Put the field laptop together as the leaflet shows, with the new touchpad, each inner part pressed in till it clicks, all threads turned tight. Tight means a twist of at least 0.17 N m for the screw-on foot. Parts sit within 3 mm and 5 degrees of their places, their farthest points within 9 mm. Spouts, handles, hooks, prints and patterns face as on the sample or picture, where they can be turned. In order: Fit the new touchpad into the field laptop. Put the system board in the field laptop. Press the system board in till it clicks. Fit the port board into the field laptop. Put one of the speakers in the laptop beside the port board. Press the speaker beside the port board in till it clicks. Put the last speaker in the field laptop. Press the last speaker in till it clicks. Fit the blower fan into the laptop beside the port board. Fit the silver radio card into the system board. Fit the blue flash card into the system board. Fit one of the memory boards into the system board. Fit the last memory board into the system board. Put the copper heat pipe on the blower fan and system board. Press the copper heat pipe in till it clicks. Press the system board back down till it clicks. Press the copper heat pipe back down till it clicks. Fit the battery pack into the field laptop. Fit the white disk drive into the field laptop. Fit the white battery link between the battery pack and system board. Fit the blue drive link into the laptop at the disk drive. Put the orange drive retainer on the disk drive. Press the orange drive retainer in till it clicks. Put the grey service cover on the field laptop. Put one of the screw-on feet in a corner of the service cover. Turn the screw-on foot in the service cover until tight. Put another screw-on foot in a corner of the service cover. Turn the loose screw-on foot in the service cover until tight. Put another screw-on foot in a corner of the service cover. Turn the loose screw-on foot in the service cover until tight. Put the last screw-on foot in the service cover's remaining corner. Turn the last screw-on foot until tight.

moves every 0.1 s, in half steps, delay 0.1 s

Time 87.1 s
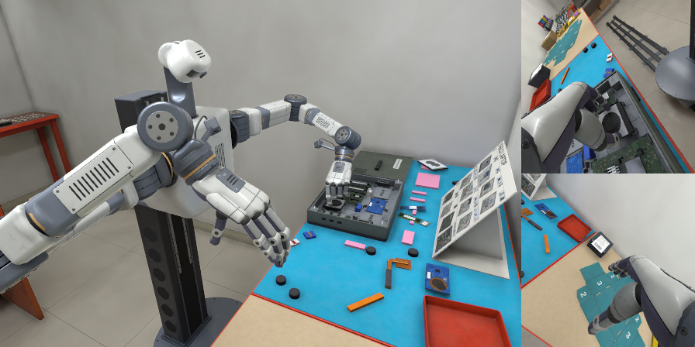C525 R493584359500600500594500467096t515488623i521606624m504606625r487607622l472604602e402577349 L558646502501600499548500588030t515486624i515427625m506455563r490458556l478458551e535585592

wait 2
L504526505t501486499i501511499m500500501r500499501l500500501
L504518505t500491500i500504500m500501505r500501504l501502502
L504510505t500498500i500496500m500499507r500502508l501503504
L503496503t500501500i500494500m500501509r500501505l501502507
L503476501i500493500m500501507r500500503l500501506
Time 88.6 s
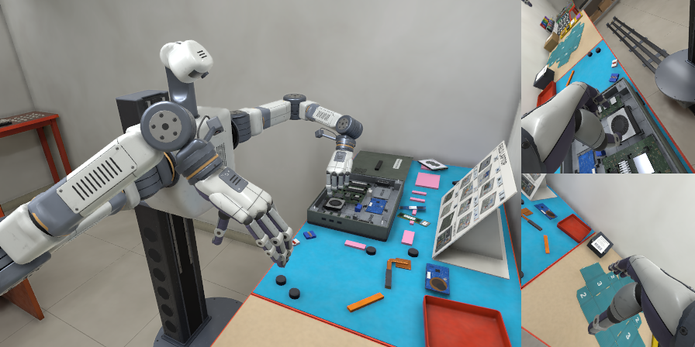C525 R494584359500600500594500467096t515488623i521606624m504606625r487607622l472604602e402577349 L559637503501600500548500588033t515487624i515420625m506457574r490459566l479461560e534584593

L533490490500464500500t500488500i500512500
L556488484500438500500t500488500i500512500
L570490480500420500500t500489500i500510500
L577494477500410500500t500497499i500503499m500500499
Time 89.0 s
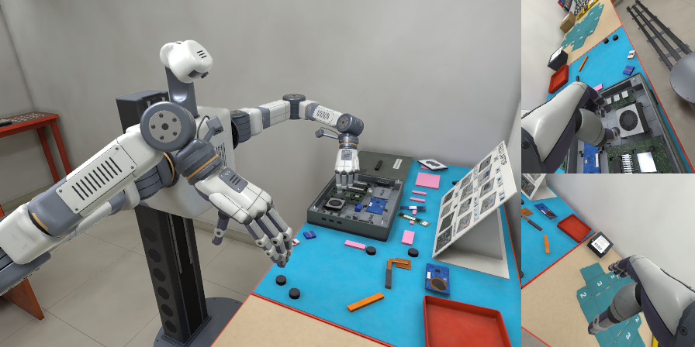C525 R494584359500600500594500467096t515488623i521606624m504606625r487607622l472604602e402577349 L566635501500600501522499597017t515476625i515431625m506457574r490459566l479461560e533583593

Re498500501 L579496476500408500500t500498500i500503500m500500499e509490492
L578500474500408500500t500498499i500503499
L581500476500406500500t501493499i501507499m500500498r500500498l500500498
L580504474502408499500t500499500i499500500m500500501r500501500l501500500
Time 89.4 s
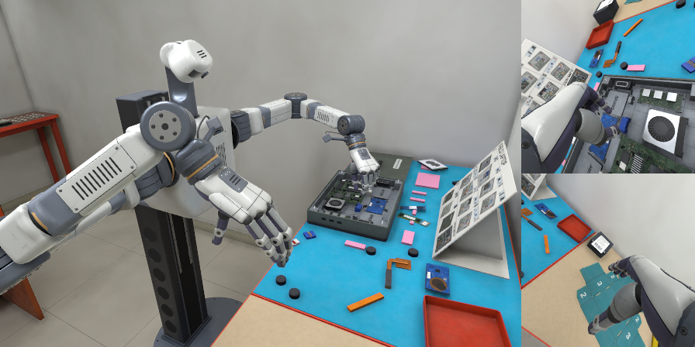C525 R494584359500600500594500467096t515488623i521606624m504606625r487607622l472604602e402577349 L581634496499600501462499593011t515472624i516436625m506457573r490459566l479461560e535582592

L581506476502408499500t500496499i500503499m500500499r500500499l500500499
L581510476502406499500t500501500i500498500m500500501r500500501l500500501e552488438
L581510476501406497500t500496499i500504499m500500499r500500499l500500499e553488431
L581510476501406497500t500501501i500498501m500500501r500500501l500500501e557488416
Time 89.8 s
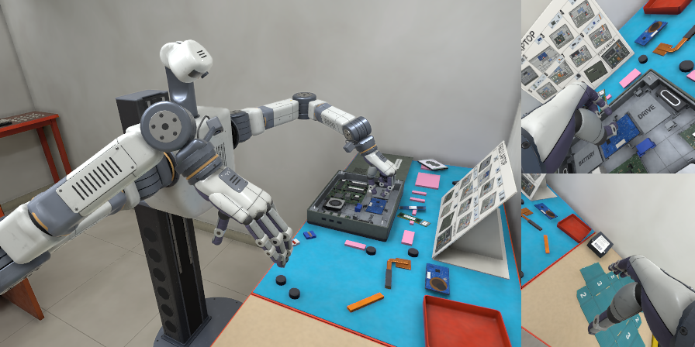C525 R494584359500600500594500467096t515488623i521606624m504606625r487607622l472604602e402577349 L598636491498600500412498547006t515468623i516438624m506457573r490460565l478461559e545580580

L581512476502406499500t500497500i500502500m500500499r500500499l501500499
L581514476502408499500t499504501i499497501m500500501r500500501l500500501
L581520476502408499500
L579522476502408499500t500504501l500500501e545504373
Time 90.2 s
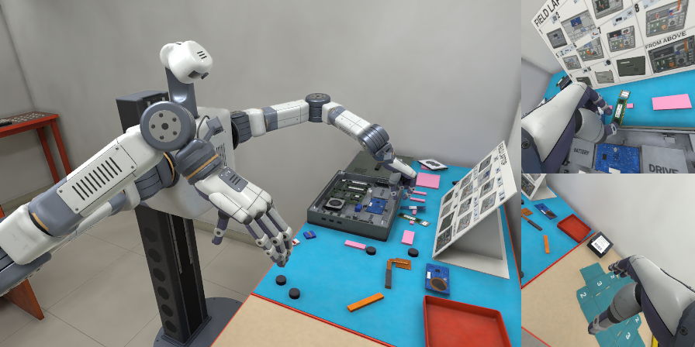C525 R494584359500600500594500467096t515488623i521606624m504606625r487607622l472604602e402577349 L612638487498600499400498496007t515469624i515437625m506457573r490460565l479461559e554579566

L577524475502408499500
L563524479502424499500
L546524484502444499500
L525516493500468500500
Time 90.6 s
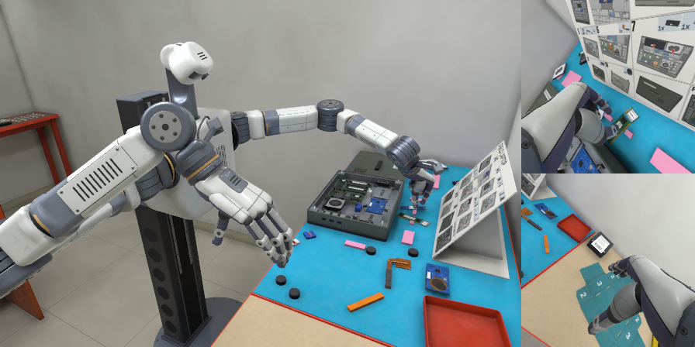C525 R494584358500600500594500467096t515488623i521606624m504606625r487607622l472604602e402578349 L627643483499600498419498441010t515472625i515436625m506457574r490460566l479461560e562582539

L510506498500486500500
hold
hold
hold
L505514496502500499500
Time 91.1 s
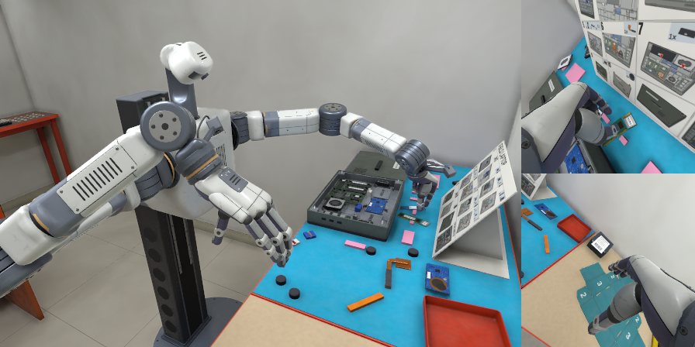C525 R494584359500600500594500467096t515488623i521606624m504606625r487607622l472604602e402578349 L628643483499600498423498436010t515472625i515436625m506457574r490460566l479461560e562583536

L509530492
L515548485504500498500
L516554482503500497500
L511550486e499520472
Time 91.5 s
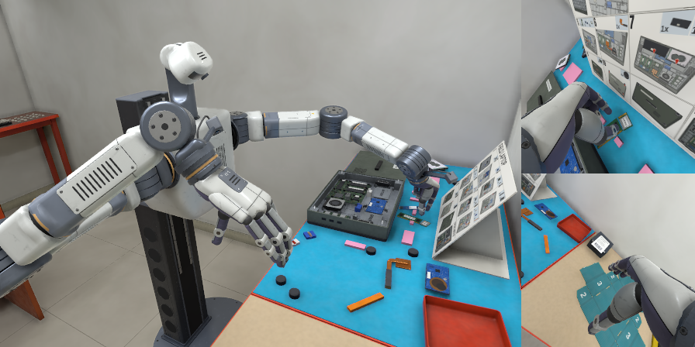C525 R494584359500600500594500467096t515488623i521606624m504606625r487607622l472604602e402578349 L630648481499600499423499436010t515472625i515436625m506457574r490460566l479461560e562586532

L507534495
L502520499
L500514500
L500508500
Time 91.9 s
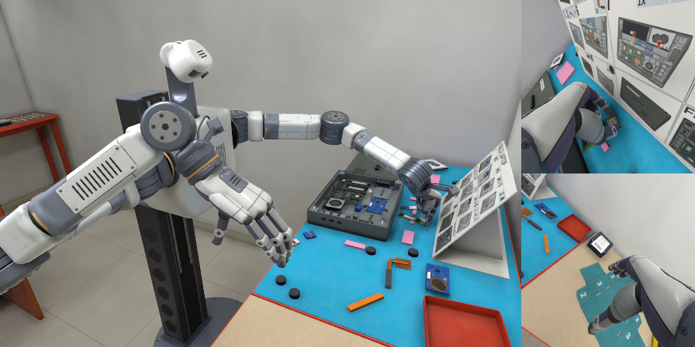C525 R494584359500600500594500467096t515488623i521606624m504606625r487607622l472604602e402577349 L631655480501600500423500436010t515472625i515436625m506457574r490460566l479461560e562589528

hold
hold
L501506502t500494500i500504500
L501504502
hold
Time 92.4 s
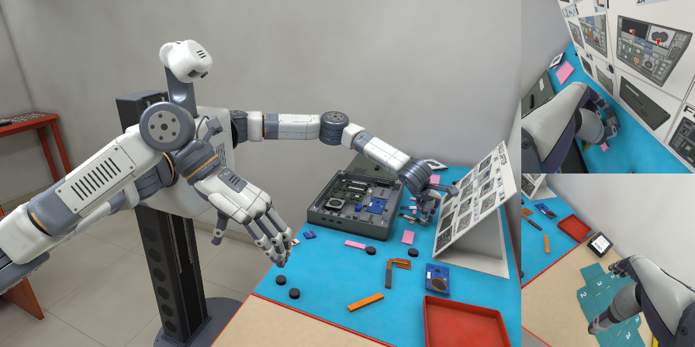C525 R494584359500600500594500467096t515488623i521606624m504606625r487607622l472604602e402577349 L631655479501600500423500436008t515470625i515437625m506457574r490460566l479461560e562589528

Lt500493499i500504500
Li501504500
Lt501496499i500501500
Lt501492498i501504499l500500499
L501506502t501487496i501508497m500500497r500500497l500500497
Lt502485495i502511496l501500497
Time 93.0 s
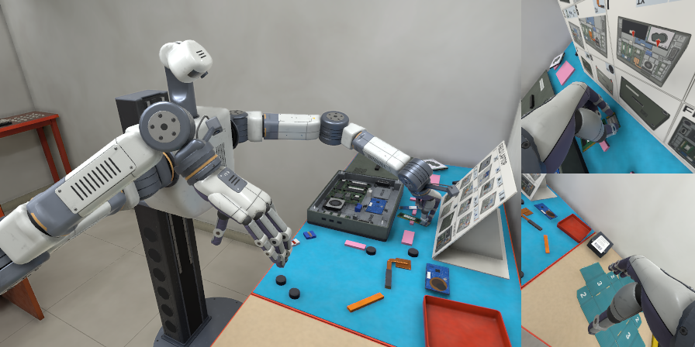C525 R494584359500600500594500467096t515488623i521606624m504606625r487607622l472604602e402577349 L631655479501600500423500436006t515469625i516439626m506457574r490460566l479461559e562589528

Lm500500497r500500497
Lm500500497r500500497l501499498
Lm500500497l501499498
Lm500500497r500500497l500500498
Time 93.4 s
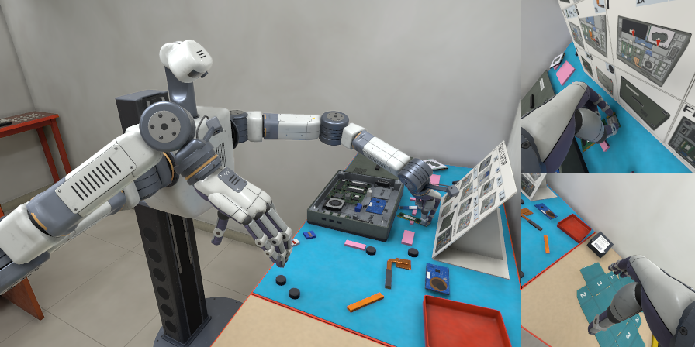C525 R494584359500600500594500467096t515488623i521606624m504606625r487607622l472604602e402577349 L631655479501600500423501436006t515469625i516439625m507456569r490460561l479460555e562589528

Lm500500497r500500497l500500498
hold
L501502502m500500497r500499497l500499498
L501496502
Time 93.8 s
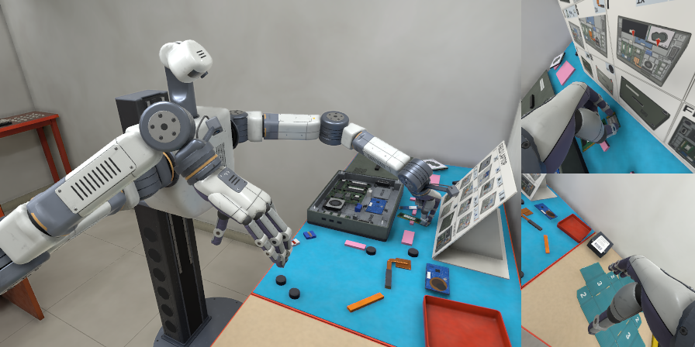C525 R494584359500600500594500467096t515488623i521606624m504606625r487607622l472604602e402577349 L631655479501600500423501436006t515469625i516439625m507456566r490460559l479460553e562589528

L497474503
L491442508500498500500t501485496m500499498r499499499l500499499
L467422523500492500500
L435422546500486500500e495454574
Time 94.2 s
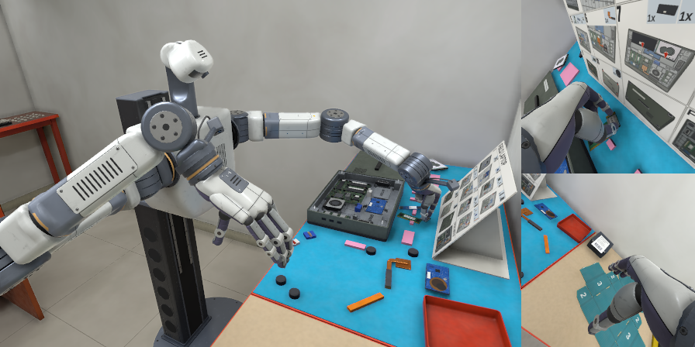C525 R494584359500600500594500467096t515488623i521606624m504606625r487607622l472604602e402577349 L629647481501600500424501435006t515468625i516438626m507455563r490459557l478459552e562585532

L409438566501480502500r500498499e490458592
L396452576501476502500
L390466579501476502500
L387478580501476502500
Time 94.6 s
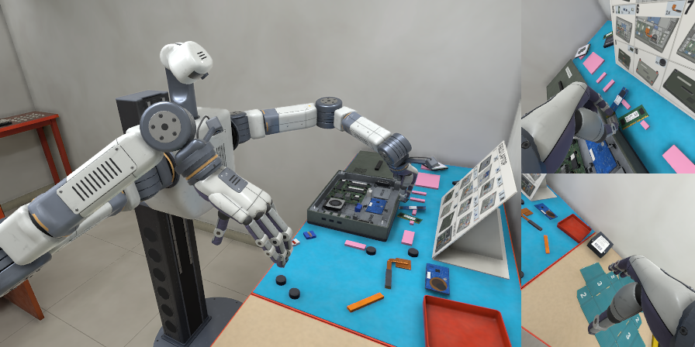C525 R494584359500600500595500467096t515488623i521606624m504606625r487607622l472604602e402578349 L611637494501600500434501425006t515468625i516438626m507455563r490457556l478459551e559579550

L385492581501476502500e471494589
L387506580501474502500e469482579
L400518572501476502500e471474563
L424532555501482502500e478488545
